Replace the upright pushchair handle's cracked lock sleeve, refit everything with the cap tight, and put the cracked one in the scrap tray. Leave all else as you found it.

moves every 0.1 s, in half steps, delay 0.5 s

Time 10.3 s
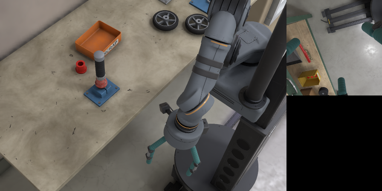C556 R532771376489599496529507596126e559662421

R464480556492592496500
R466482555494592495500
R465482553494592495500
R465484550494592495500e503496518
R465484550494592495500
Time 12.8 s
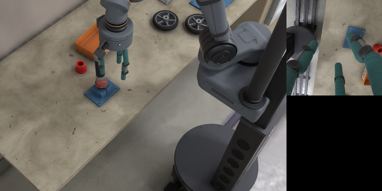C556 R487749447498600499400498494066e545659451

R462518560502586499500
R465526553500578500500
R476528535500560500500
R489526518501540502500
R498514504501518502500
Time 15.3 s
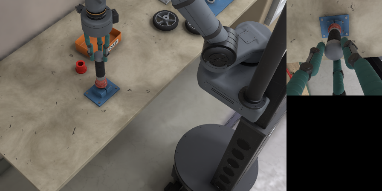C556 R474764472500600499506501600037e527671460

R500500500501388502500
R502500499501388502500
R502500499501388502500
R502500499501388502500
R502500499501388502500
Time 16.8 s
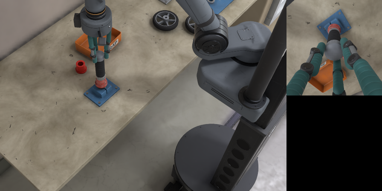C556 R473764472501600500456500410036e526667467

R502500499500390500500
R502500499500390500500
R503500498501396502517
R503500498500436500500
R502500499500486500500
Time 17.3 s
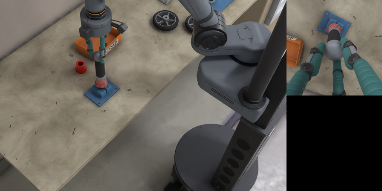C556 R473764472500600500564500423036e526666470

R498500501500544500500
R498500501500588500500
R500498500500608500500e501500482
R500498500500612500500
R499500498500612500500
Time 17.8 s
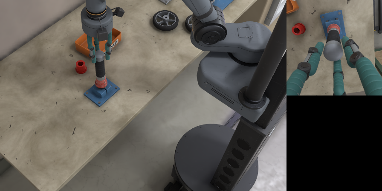C556 R474764472500600500598500480050e526666473

R498502501500612500500
R498500501500610500500
R500500500500610500500
R502500499500610500500
R500500500500610500500
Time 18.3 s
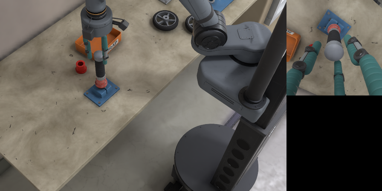C556 R474764472500600500542500409053e526666469

R500500500500610500500
R500500500500612500500
R500500500500612500500
R500500500500610500500
R500500500500610500500
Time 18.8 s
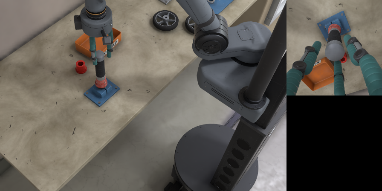C556 R474764472501600500443500418053e526667467

R500500500500610500500
R500500500500610500500
R500500500500610500500
R498500501500612500500e503510483
R498500501500612500500
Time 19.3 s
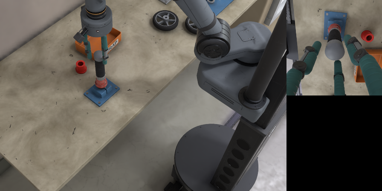C556 R474764472500600499400500498053e526668465

R500500497502610499500
R500500500502602499471
R500502500500566500500
R500500500
hold
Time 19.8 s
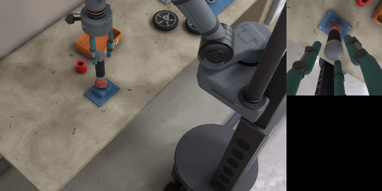C556 R474764472500600499458501591053e527670461

R500500500500500500500
hold
hold
hold
hold
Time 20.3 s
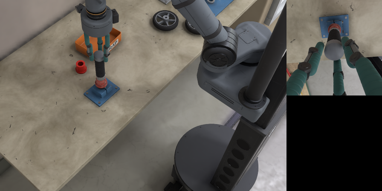C556 R474764472500600500506500600037e527671460

R500500500500452500500
R500500500500406500500
R500500500500390500500
R500500500502390499500
R500500500503388500500
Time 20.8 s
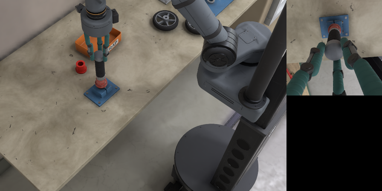C556 R474764472500600500507500600036e527671460

R500500500501388502500
R500500500501388502500
R502500499501388502500
R502500499501388502500
R502500499501390502500
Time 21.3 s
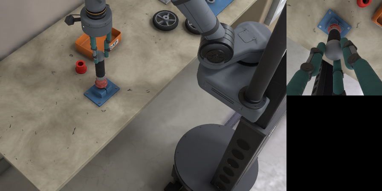C556 R474764472500600500429500570036e527669462

R502500499501390502500
R502500499501388502500
R502500499501388502500
R502500499501390502500e504496502
R502500499501388502500
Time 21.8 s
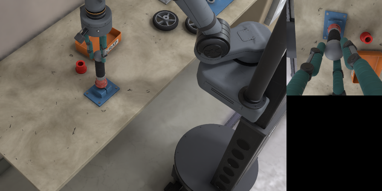C556 R473764472500600500404500473036e526668465

R502500499501388502500
R502500499501388502500
R502500499501388502500
R502500499501388502500
R502500499501390502500
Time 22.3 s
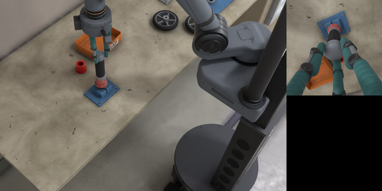C556 R473764472501600500475500403036e526667467

R503500498500390500500
R503500498500396500517
R503500498500436500500
R502500499500486500500
R498498501500544503500
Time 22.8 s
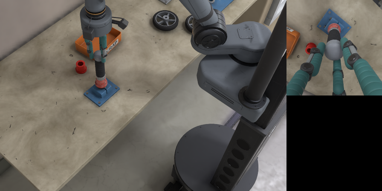C556 R473764472500600500578500438036e526666471

R498500501498588501500
R500500500500608500500
R500500500500612500500e500502480
R500500500500612500500
R500500500500610500500
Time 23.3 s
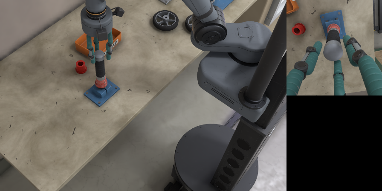C556 R474764472500600500597500476053e526666473

R498500501500610500500
R498500501500612500500
R500500500500612500500
R502500499500610500500
R500500500498610501500
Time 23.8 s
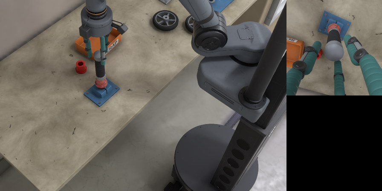C556 R474764472500600500532500405053e527666469

R498500501498610501500
R500500500500610500500
R500500500500612500500
R499500498500612500500
R500500500500610500500
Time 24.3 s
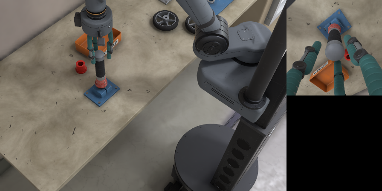C556 R474764472500600500434500425053e527667466

R500500500500610500500
R500500500500610500500
R500500500500612500500
R500500500500610500500e501512484
R500500500500610500500
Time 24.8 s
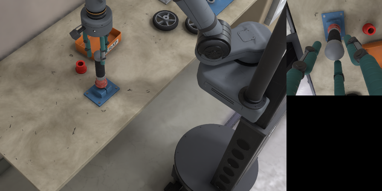C556 R474764472500600500402500519053e527668464

R502500499500604500471
R500500500500566500500
R498502501500524500500
hold
R500500500
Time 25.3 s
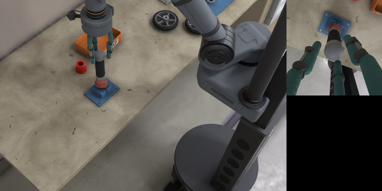C556 R474764472500600500477500597053e527670460

hold
hold
R500500500500452500500
R500500500500406500500
R500500500500390500500
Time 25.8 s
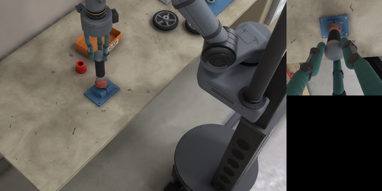C556 R474764472500600500507500600037e527671460

R502500499500390500500
R502500499502390499500
R502500499503388500500
R502500499501388502500
R502500499501388502500
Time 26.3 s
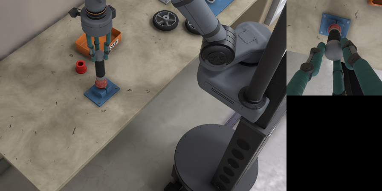C556 R473764472500600500463500593036e527670461

R502500499501388502500
R502500499501388502500
R502500499503390500500
R502500499503390500500
R502500499501388502500
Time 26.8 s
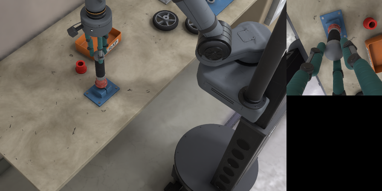C556 R473764472500600500400500504036e527668464

R502500499501388502500e502498503
R502500499501388502500
R502500499501388502500
R502500499501388502500
R502500499501388502500
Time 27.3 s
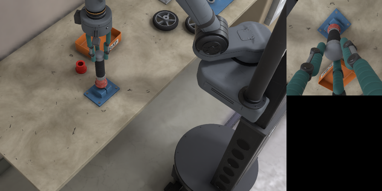C556 R473764472500600500446500416036e526667467

R502500499501390502500
R502500499501388502500
R502498499501388502500
R502500499501396502517
R502500499501436502500
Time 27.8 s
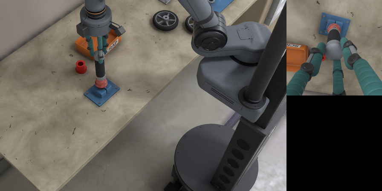C556 R473764472501600500546499411036e526666470

R502498499501486502500
R500498500498544501500
R500500500498588501500
R498500501500608500500
R499500498500612500500e497502480
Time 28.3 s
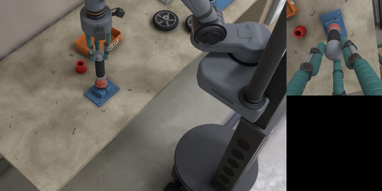C556 R474764472501600500598499479039e526666472

R499500498500612500500
R500500500500610500500
R500500503500610500500
R498500501500612500500
R499500498500612500500
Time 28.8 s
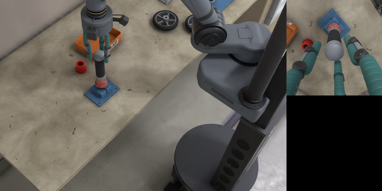C556 R474764472500600500568500426053e527666471

R502500499500610500500
R500500500500610500500
R498500501498610501500
R500500500500610500500
R500500500500612500500
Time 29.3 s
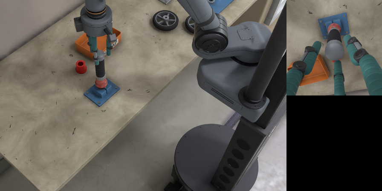C556 R474764472500600500470500405053e526666467

R500500500500612500500
R500500500500610500500
R500500500500610500500
R500500500500612500500
R500500500500612500500
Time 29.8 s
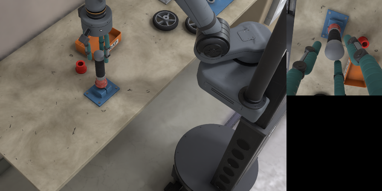C556 R474764472500600500401500488053e527668464

R500500500500610500500e501510484
R500500500500610500500
R502502499500602500471
R500500500500564500500
R498500501500524500500
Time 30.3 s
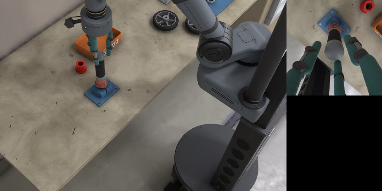C556 R474764472500600500440500580053e527669462

hold
hold
hold
hold
hold
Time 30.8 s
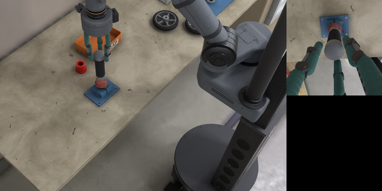C556 R474764472500600500506500600039e527670460

R500500500500456500500
R500500500502410499500
R500500500502392499500
R500500500500392500500
R500500500501392502500
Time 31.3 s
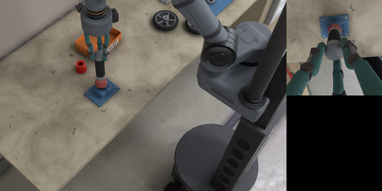C556 R474764472500600500506500600036e527670460

R500498500503394500500
R502498499503394500500
R502498499501392502500
R502498499501392502500
R502498499501392502500
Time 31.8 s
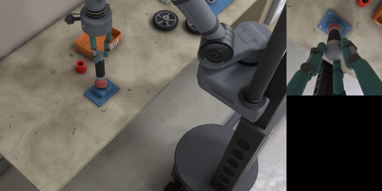C556 R474764472500600499423500564036e527669462

R502498499501392502500
R502498499501392502500
R502498499501392502500e502498503
R502498499501394502500
R502498499501394502500
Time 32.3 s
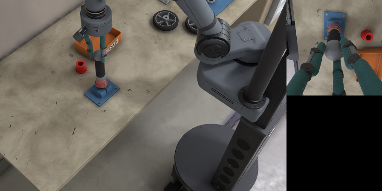C556 R473763472500600500402500480036e527667464

R502498499501392502500
R502496499501392502500
R502496499501392502500
R502496499500392503500
R502496499500394503500
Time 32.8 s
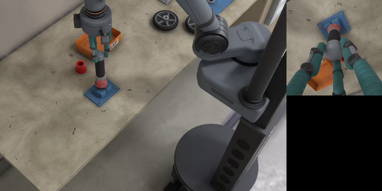C556 R473763472501600500465500406036e526667467

R502496499500394503500
R503496498500392503500
R503496498500392503500
R503496498500392503500
R503496498498394501500
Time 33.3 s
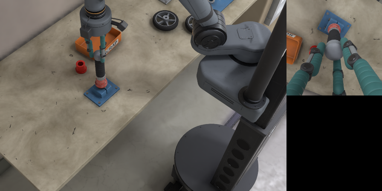C556 R473763472501600500561499421036e526666470

R503496498500394500500e504498505
R503496498500392500500
R503496498500400500500
R503496498498438501500
R503496498498478501500
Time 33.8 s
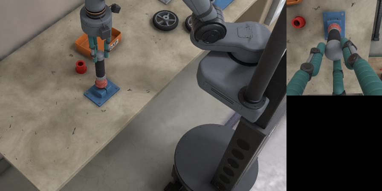C556 R473763472500600500600500509036e527666473

R502498499500496500500
hold
hold
R502488499500502500500
R506478498500506500500
